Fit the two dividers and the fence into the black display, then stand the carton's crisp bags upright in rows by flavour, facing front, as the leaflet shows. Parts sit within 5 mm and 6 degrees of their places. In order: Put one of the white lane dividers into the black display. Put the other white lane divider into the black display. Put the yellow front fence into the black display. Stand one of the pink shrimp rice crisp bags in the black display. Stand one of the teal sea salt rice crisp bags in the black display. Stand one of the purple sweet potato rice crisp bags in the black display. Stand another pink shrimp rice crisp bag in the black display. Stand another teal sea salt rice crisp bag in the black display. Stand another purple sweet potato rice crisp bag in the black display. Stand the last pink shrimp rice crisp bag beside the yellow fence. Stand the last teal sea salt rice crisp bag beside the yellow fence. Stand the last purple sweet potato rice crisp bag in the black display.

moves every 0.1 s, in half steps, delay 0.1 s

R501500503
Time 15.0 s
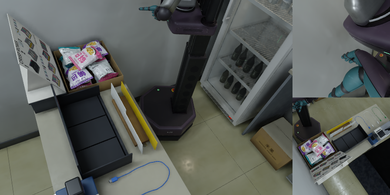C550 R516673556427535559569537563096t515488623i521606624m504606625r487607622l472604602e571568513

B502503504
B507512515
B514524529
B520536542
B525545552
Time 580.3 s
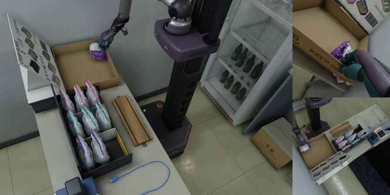C550 R454747555497600506410500456000t516558621i520571625m503571625r488571621l473574609e492609559

hold
hold
hold
hold
R504486501
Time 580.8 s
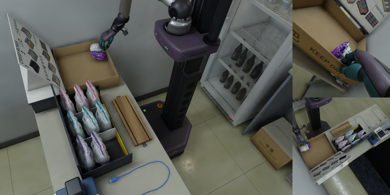C550 R454747555497600506410500455000t516558621i520571625m504571625r487570621l473573609e492609559

R506472501
R509464504
R513462504
R523472510
R532480514
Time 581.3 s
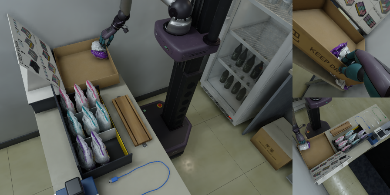C550 R456742556497600506410500456000t516558621i520571625m504570625r487570621l473573609e494604558

R539490519
R541494520
R541500520
R538504517
R530514514
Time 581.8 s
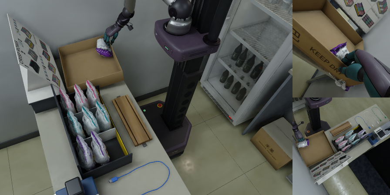C550 R463740559497600506411500455000t516558621i520571625m504570625r487570621l473573609e497602560

R519522508
R508528501
R504532499
R502532498
R502530498
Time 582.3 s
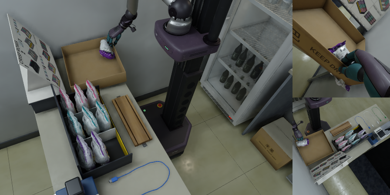C550 R467745561497600506410500456000t516558621i520571625m504570625r487570621l473573609e497606563

R500520498
R500510498
hold
hold
hold
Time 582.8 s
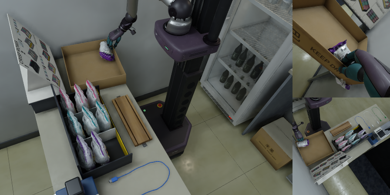C550 R466749561497600506410500456000t516558621i520571625m504570625r487570621l473573609e496611564

hold
hold
hold
hold
hold
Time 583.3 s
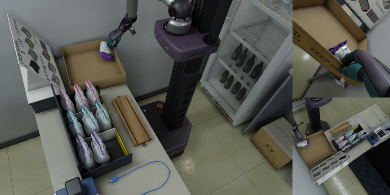C550 R466749561497600506410500455000t516558621i520571625m504570625r487570621l473573609e496611564

hold
hold
hold
hold
hold
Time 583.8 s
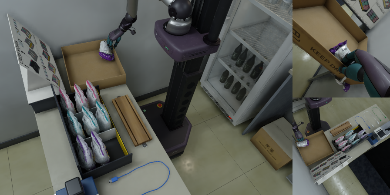C550 R466749561497600506410500455000t516558621i520571625m504570625r487570621l473573609e496611564

hold
hold
hold
hold
hold
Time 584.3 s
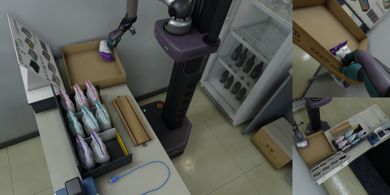C550 R466749561497600506410500455000t516558621i520571625m504570625r487570621l473573609e496611564

hold
hold
hold
hold
R502498498
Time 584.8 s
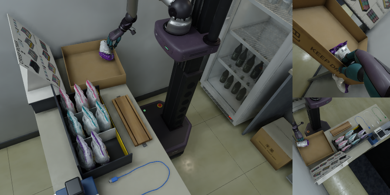C550 R467749561497600506410500456000t516558621i520571625m504570625r487570621l473573609e496611564

hold
hold
hold
hold
hold
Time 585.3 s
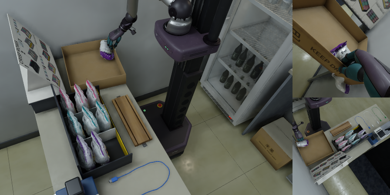C550 R467749561497600506410500456000t516558621i520571625m504570625r487569621l473573609e496610564

hold
hold
hold
hold
hold
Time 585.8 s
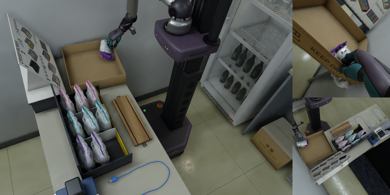C550 R467749561496600506410499455000t516558621i520571625m504570625r487569621l473573609e496610564

hold
hold
hold
hold
hold
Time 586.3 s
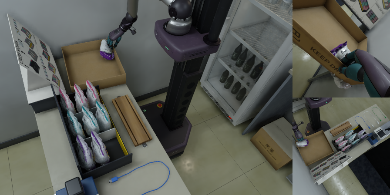C550 R467749561496600506410499456000t516558621i520571625m504570625r487569621l473573609e497610564

hold
hold
hold
hold
hold
